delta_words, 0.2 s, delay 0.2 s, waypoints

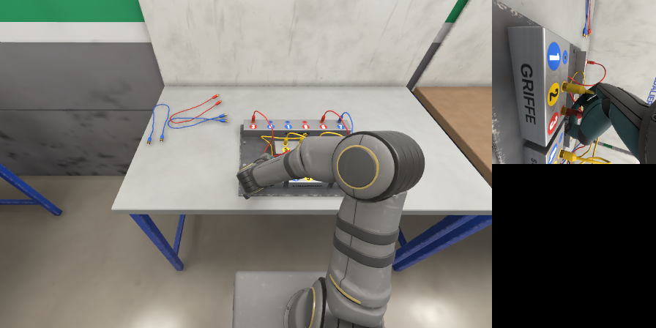R 110 591 480, 69 69 22, -25 -6 97, 2, tips 11 30 89, 15 49 93, 5 38 52. Base. Head 0 50. Camera 652, 0 77 64, 100 0 0

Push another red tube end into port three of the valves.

R right 1 up 1 tipnear 1 tipright 1 open 15t503487502i499513499m500499507 B500500500
